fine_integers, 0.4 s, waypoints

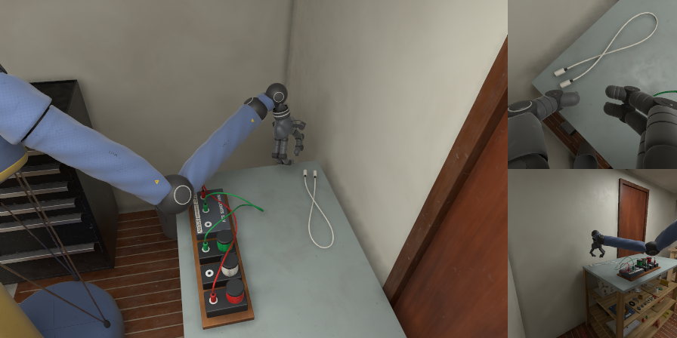R 760 -771 132, -5 -35 -93, -99 14 0, 38, tips 0 -31 159, 15 29 160, -15 30 160. Base. Camera -281 -1120 1056, 66 33 -67, 47 -88 3
76031,-77061,13213,18619,-21519,3475,3832,0,-3140,15871,1517,2927,16043,-1517,2955,16002,0,0,0

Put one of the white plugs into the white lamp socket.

77768,-79837,8694,13839,-27252,745,3799,0,-3135,15873,1517,2936,16035,-1517,2964,15994,4,5,4
